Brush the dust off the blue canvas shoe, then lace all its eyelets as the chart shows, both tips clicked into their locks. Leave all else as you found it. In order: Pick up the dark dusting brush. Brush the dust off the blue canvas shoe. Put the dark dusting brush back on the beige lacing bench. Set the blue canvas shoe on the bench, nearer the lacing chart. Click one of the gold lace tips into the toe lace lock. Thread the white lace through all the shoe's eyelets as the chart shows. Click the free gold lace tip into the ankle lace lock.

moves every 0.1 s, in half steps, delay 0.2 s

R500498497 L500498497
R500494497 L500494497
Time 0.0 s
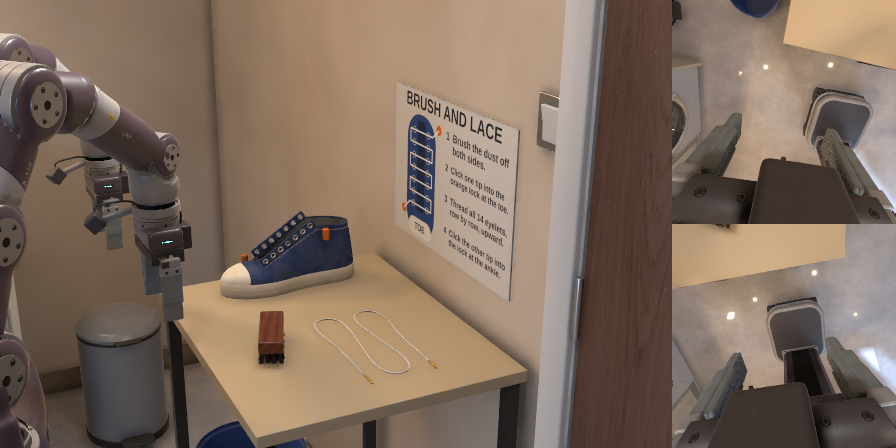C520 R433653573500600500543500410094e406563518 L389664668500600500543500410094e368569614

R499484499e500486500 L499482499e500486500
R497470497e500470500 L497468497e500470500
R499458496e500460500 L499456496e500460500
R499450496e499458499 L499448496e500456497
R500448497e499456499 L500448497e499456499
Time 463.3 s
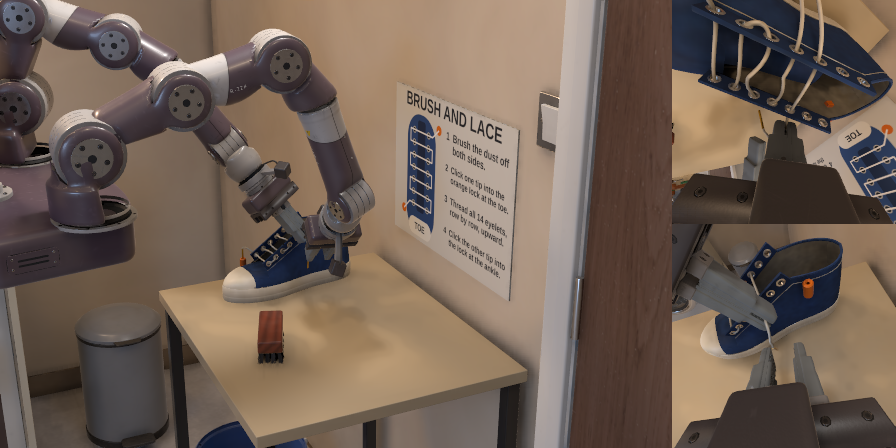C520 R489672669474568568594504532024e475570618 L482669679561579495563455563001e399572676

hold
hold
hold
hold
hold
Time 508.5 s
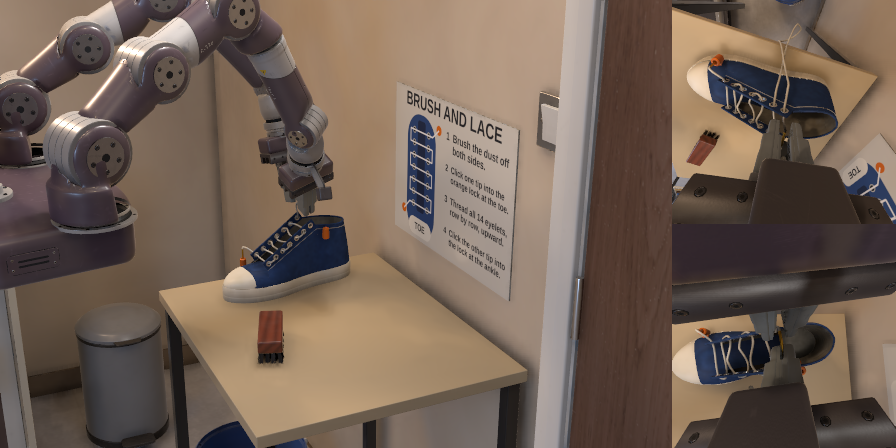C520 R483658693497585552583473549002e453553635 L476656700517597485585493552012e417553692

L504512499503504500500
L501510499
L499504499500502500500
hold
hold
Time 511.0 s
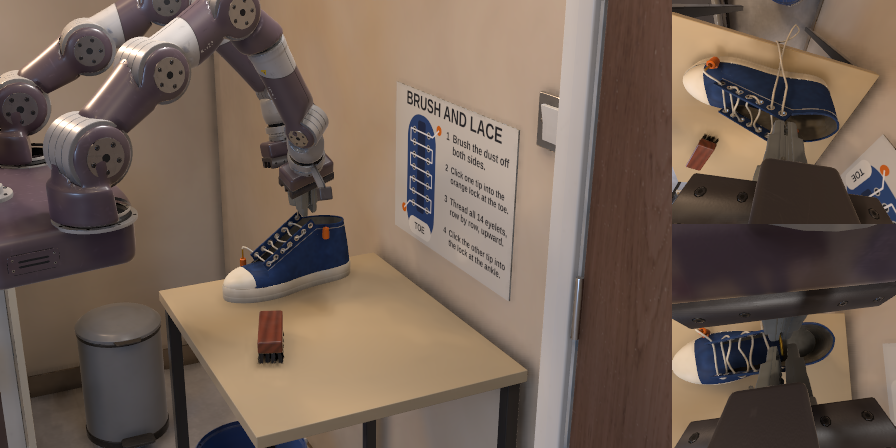C520 R483658693497585552583473549010e453553635 L477658700516598485587493549002e418555692

R514488472506502509516 L499498496504500501500
R517500461517506523500 L501502493511498506500
R520512458521510530500 L504504490516496507500
R519518465520508526500 L504506487517496509500
R510524479513506516500 L503504489517498509500
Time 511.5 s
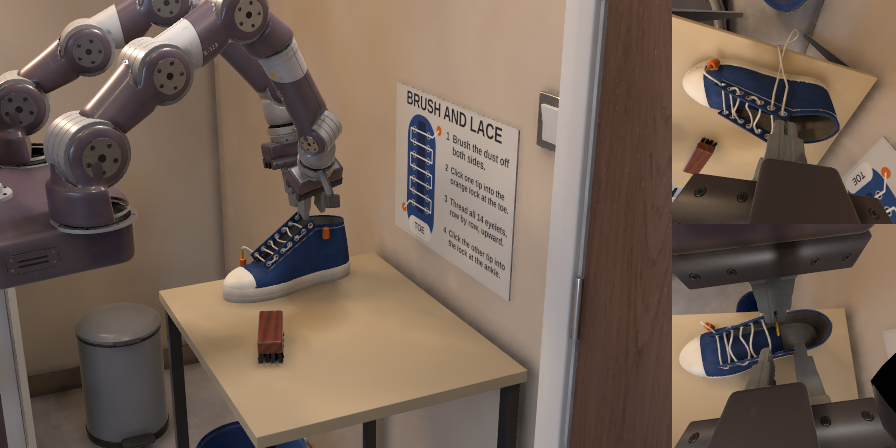C520 R487657687490580558587478545026e458553631 L477659700514599490586493550002e419556691

R503528492504502507500 L501504490517498509500
R496524499 L500504492513498507500
L500500497507498504500
R497502500
hold
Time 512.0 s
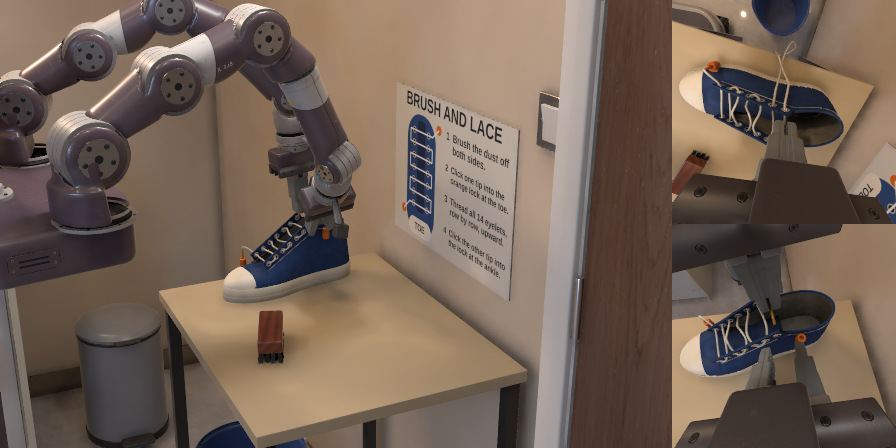C520 R489664683483575564590485541026e466561627 L479660697506600504586492551002e422558684

hold
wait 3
R496498501
hold
hold
hold
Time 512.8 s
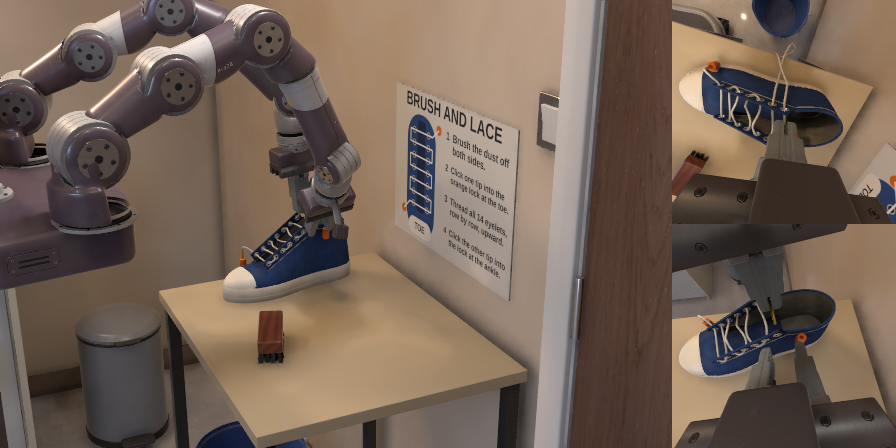C520 R489664683484575564590485541026e466562627 L479660697506600504586493551002e423558684

L496508499
L496516499501500501500
L497518500
L497514500
L497510500
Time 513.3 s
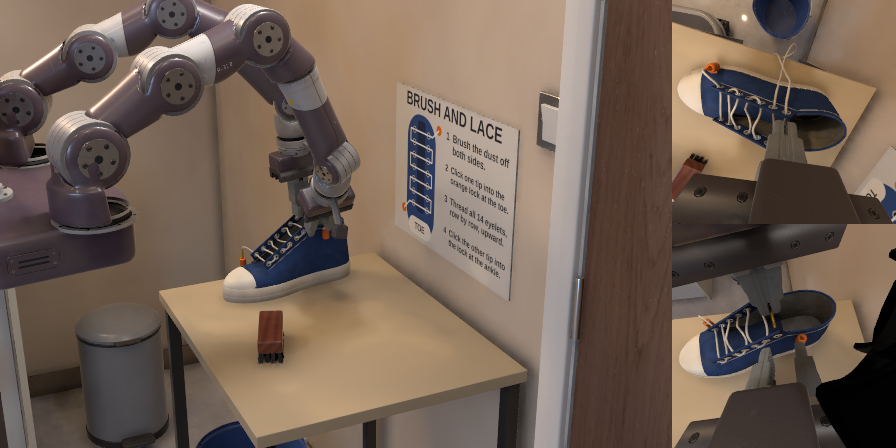C520 R489664683484575564590485541026e466562627 L479663697505600505586493551002e423560684

L499504499499500499500
L500502497496500496500
L500502497493500496500
L500502494492500494500
L501502493492500494500
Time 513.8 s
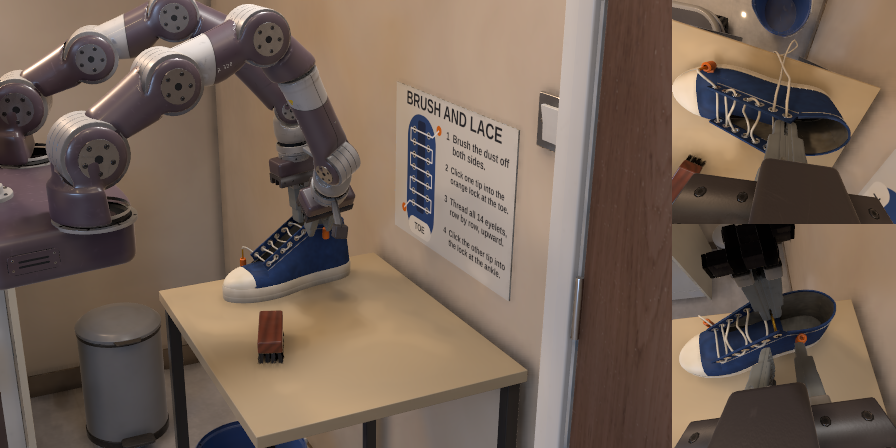C520 R489664683484575564590485541026e466562627 L479665697507600503586493551002e424561684

L503502492492500494500
L503502489492500494500
L504502487492500494500
L506500489492500494500
L503498492
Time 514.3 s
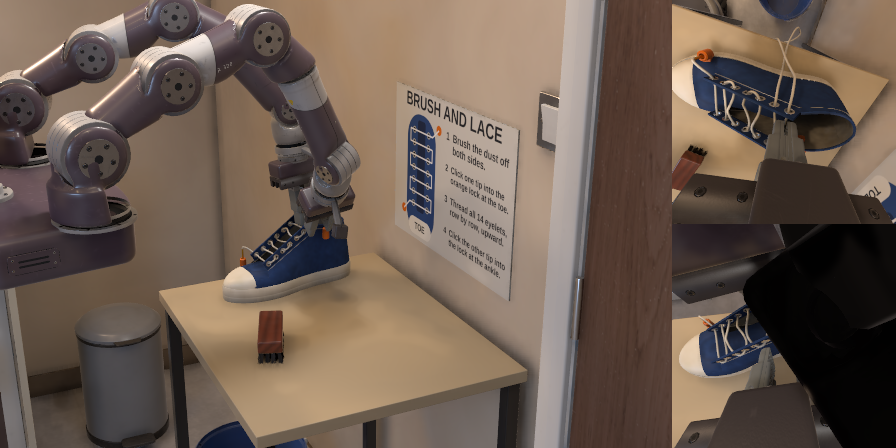C520 R489664683484575564590485541026e466562627 L480666694512599495585492552002e424561686

hold
hold
hold
R494504506494490491484
R490512513489480483500
R489514514492484486500
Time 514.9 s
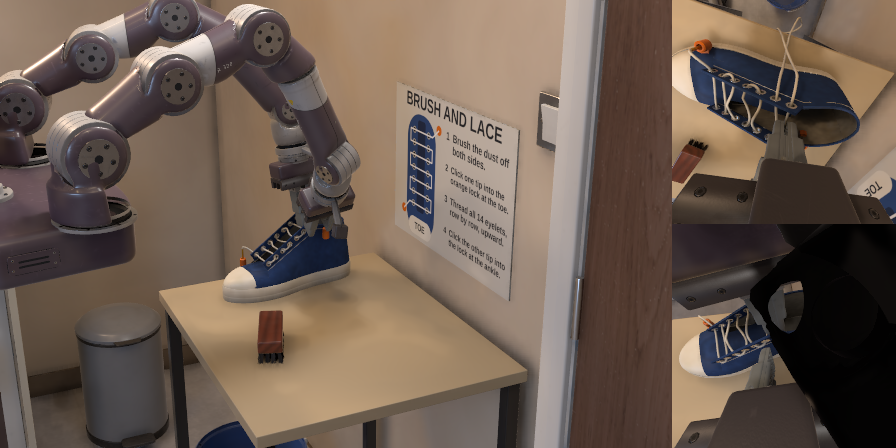C520 R489664683484575564590485541026e466562627 L481666693514599492585492552002e424561686

R491510508496492493500
R494504503
R497500500
hold
R499498499500500500490
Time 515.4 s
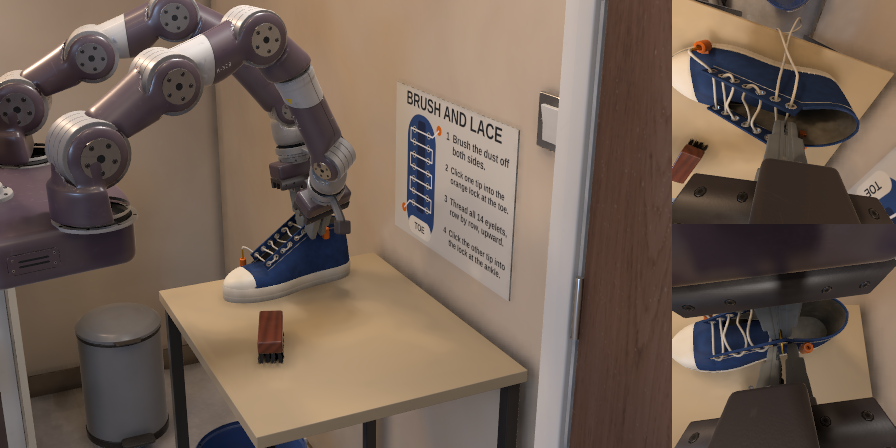C520 R487667686484580558583480551010e464563631 L481666693514599492585492552002e424561686

hold
R497498500
hold
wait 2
L497500500500500500510
L497500500500500500508
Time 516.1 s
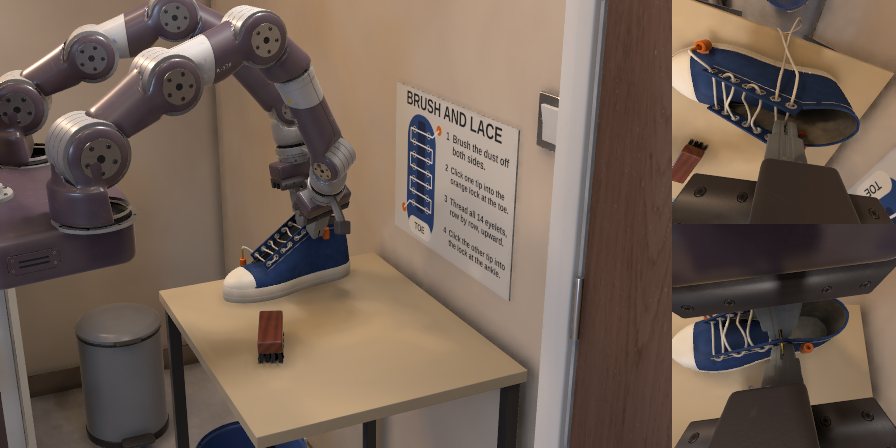C520 R487667686484580558583480551002e464563631 L481666693514599492585492552002e424561686

hold
hold
R501498496 L497490500
R504498490499502499500 L497478500
R506498486497502497500 L496470501
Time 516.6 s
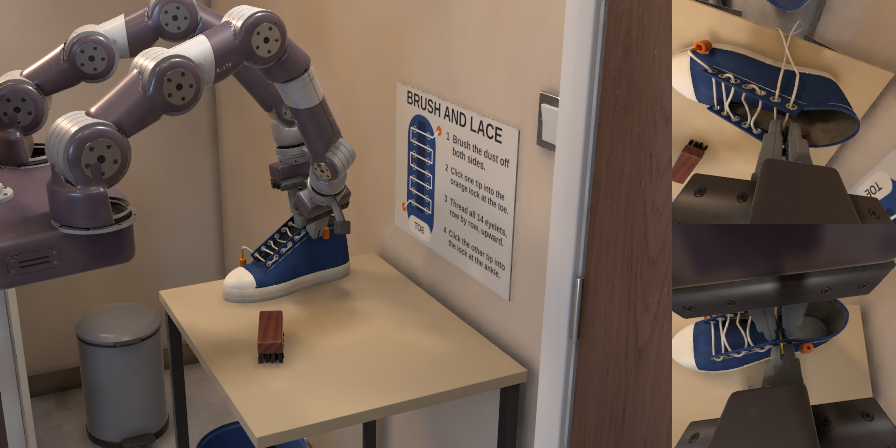C520 R487667686484580558583480551002e464563631 L481666693513599492585492552010e424562686

R507498484 L496470501
R509498483496500499500 L499472499497500500506
R511494480496500499500 L503474494496500499500
R513488476496500499500 L506480489493500496500
R516484470494502500500 L509486480487500493500
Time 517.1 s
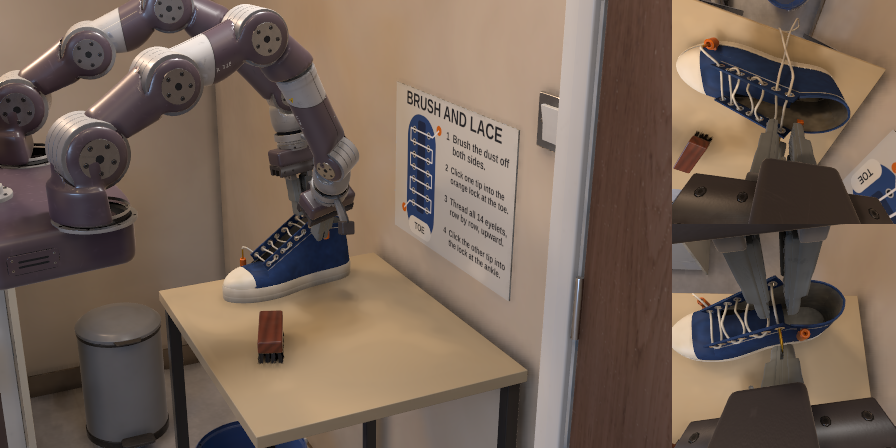C520 R490667682485582556583480551002e465562629 L481659693514599491585493552016e421557686

R516480468493500499500 L512490475486498491500
R517478466493500499500 L513494476485498490500
R519478468494500500500 L512500475482500490500
R517478469493500501500 L512508475480500489500
R519478468492500500500 L511514477482500487500
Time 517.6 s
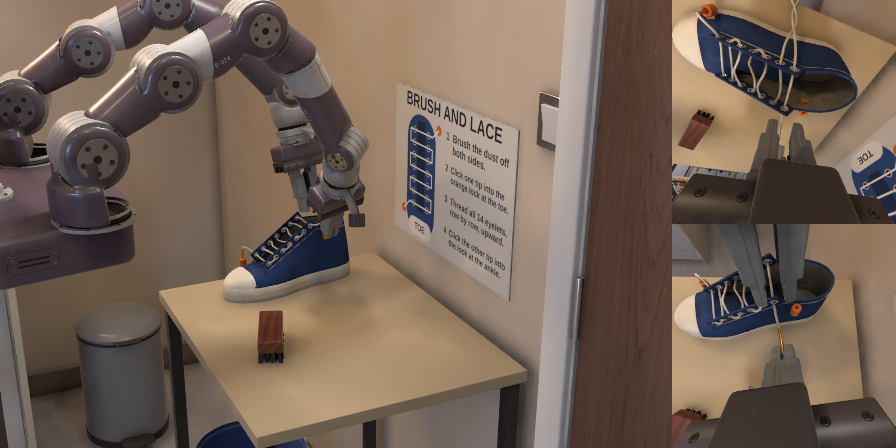C520 R495662673486584552584482552002e465558624 L484657688521596480584493554016e421556686

R517478466493500499500 L509518483485500490500
R512482475494500500500 L504522487
R503490489 L501524493497500497500
L500520497
L497510500499500499500
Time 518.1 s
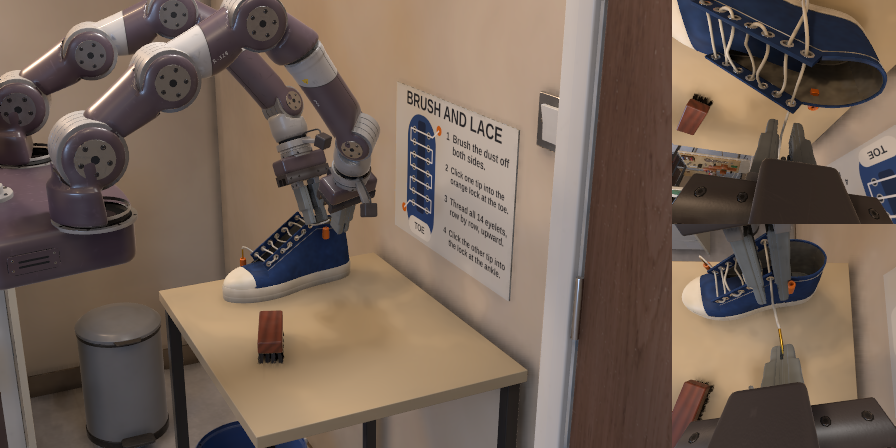C520 R500657666486587547584485553002e465555619 L487662683528591469583493555016e422560688

hold
hold
L497498500
L497498500500500500484
hold
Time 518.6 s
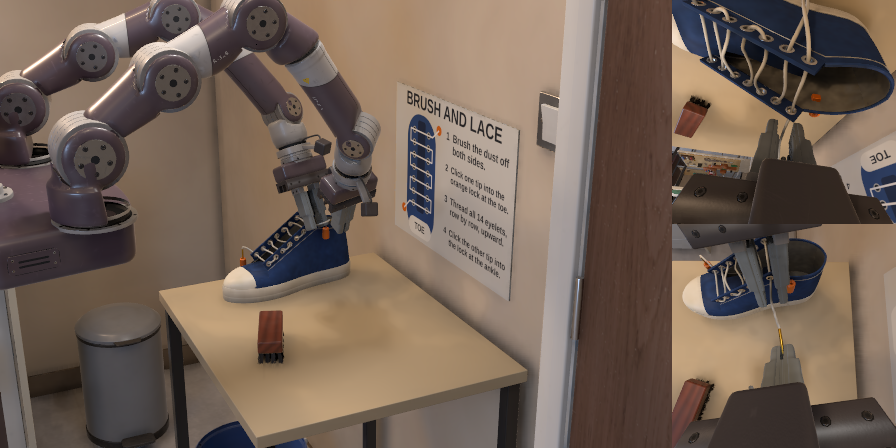C520 R500657666486587547584485553002e465554619 L487664682528591468583493555016e423562689

hold
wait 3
R499498499500500500510
hold
hold
hold
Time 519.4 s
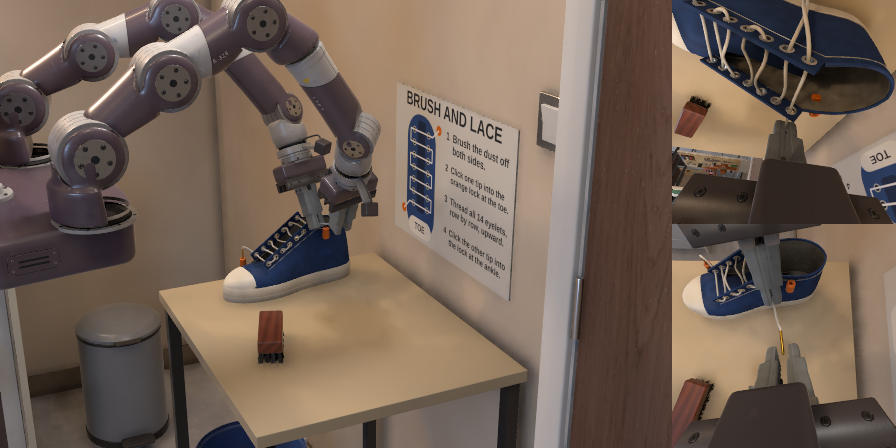C520 R500657665486587547584485553012e465555619 L487664683528591468583493555001e423562689

R499498499501500499512 L500498500504496493500
R501500493 L501498499511490480500
R499504496504504504500 L501496499517486472500
R491514508511514514500 L500494500519484470500
R487520518514518520500 L499496504516484473500
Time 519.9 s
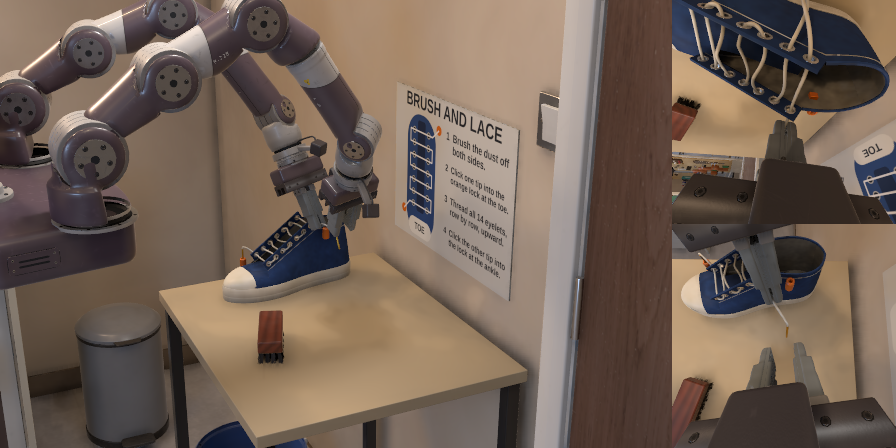C520 R500658665486587548584485552024e466555619 L488664682538589475580483558001e422560687

R487520521515518521500 L497498506516486476500
R486520523515518521500 L499498504516488476500
R484522524515518521500 L493500501510490482500
R483524525518520524500 L492502500
R487518521515516521500
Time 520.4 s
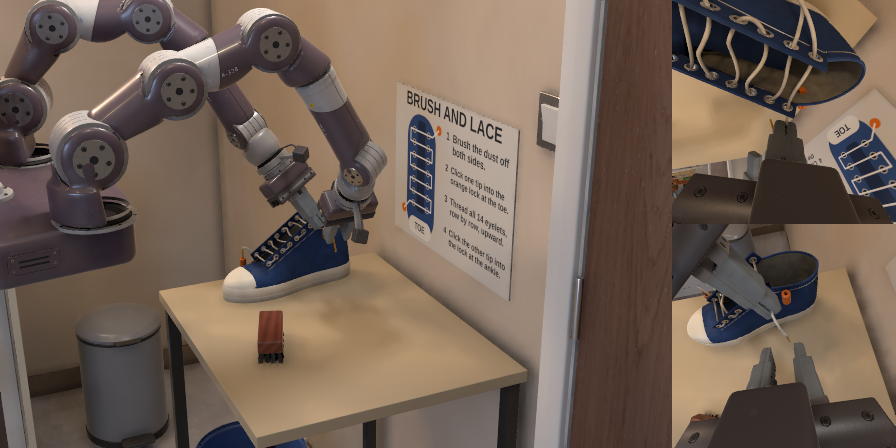C520 R497663670479577561593496537024e470562619 L489663683560580494565456563001e413561681

R493510510508508511500
hold
L496498499501500499500
R497496500
hold
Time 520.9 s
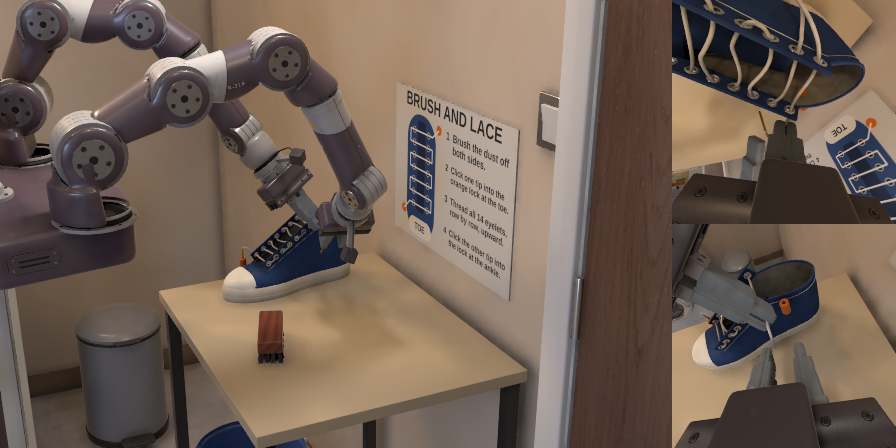C520 R495667673476568569596505529024e474569619 L489664683562579495563455563001e410564679

hold
hold
hold
hold
hold
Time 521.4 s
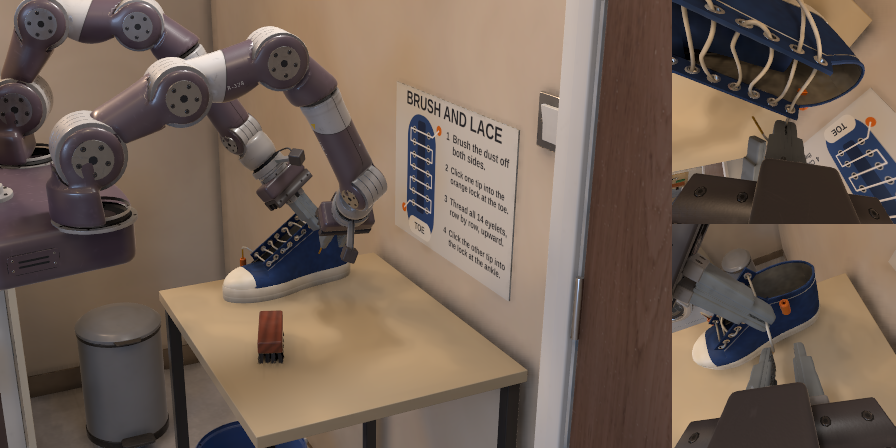C520 R496667673476568569596505529024e474569619 L488664683562578495563454563001e409564679

hold
hold
hold
hold
hold
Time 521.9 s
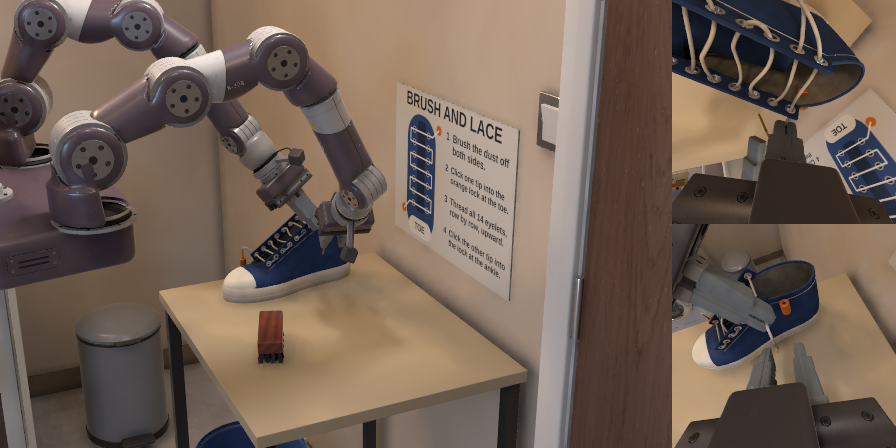C520 R495667673476568569596504529024e474569619 L488664683562578495563454563001e409564679

R494498506499512507500
R491498511497522514500
R489500514498516513500
R487500515
R487502518
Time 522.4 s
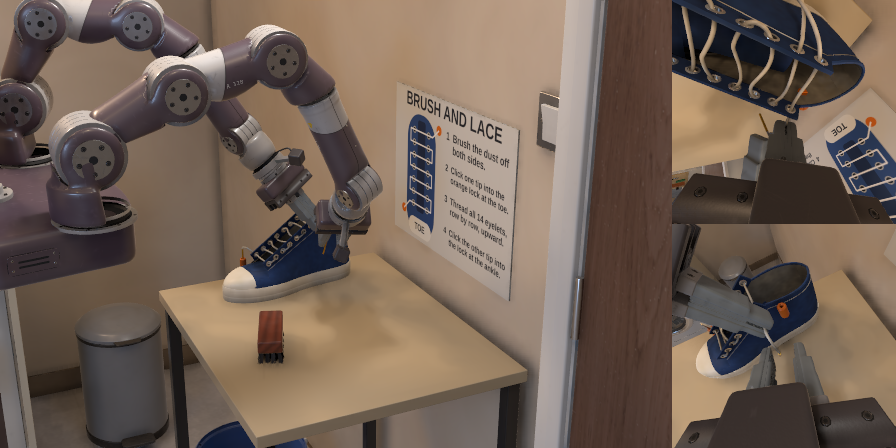C520 R495667675478568570598511519024e473569619 L488664683562578495563454563001e409564679

R489502517
R491500508
hold
hold
R497498500500500500487
